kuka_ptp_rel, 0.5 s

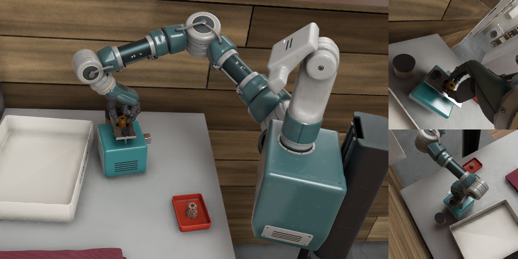R joints 116 36 -124 80 -66 113 -1, 517 -260 171, 0 1 -100, -81 -59 -1, 16, tips 14 27 124, 24 58 125, 5 57 125, -10 42 56, -22 41 52. Torso joints 623. Base. Camera 183 781 953, 9 -80 -59, -98 -19 11

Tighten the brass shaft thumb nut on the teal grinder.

PTP_REL {A1 -2.23, A2 5.74, A3 0.75, A4 -9.29, A5 22.89, A6 -8.11, A7 45.09}
GRIP(1.3)
SET_ring({ring_x -1.0, ring_y 1.7, ring_z -0.4})
SET_little({little_x -0.6, little_y 1.6, little_z -1.5})
SET_base({forward 0.1, left -0.1, turn_left -0.05})
